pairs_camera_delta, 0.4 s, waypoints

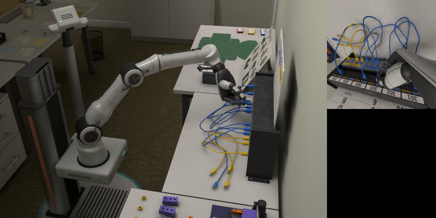R 374 -43 1778, 59 45 -67, 5 81 58, 0, tips 21 53 176, 23 81 178, 10 64 89, -14 61 79, -32 59 72. Base. Camera 1144, -3 -83 -55

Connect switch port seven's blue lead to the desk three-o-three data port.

position x=+10 y=+1 z=-3 rotation rx=+0.6 ry=+0.5 rz=-0.9 thumb thumb_x=+1 thumb_y=+13 thumb_z=-3 index index_x=+2 index_y=-15 index_z=-5 middle middle_x=+0 middle_y=+0 middle_z=+0 ring ring_x=+0 ring_y=+0 ring_z=+0 little little_x=+0 little_y=+0 little_z=+0 | base forward=+0 left=+0 turn_left=+0.0
